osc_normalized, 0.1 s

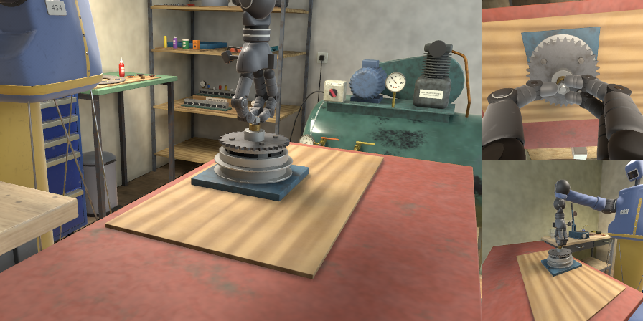R 794 -233 151, 1 0 -100, 28 96 0, 10, tips 0 -19 158, 15 12 160, -15 15 160. Camera 1044 -1259 374, -25 92 -29, 96 27 3

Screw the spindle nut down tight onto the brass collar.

[-0.002, -0.003, -0.001, 0.000, 0.011, -0.288, 1.00, 0.000, 0.000, 0.000, 0.000, 0.000, 0.000, 0.000, 0.000, 0.000]
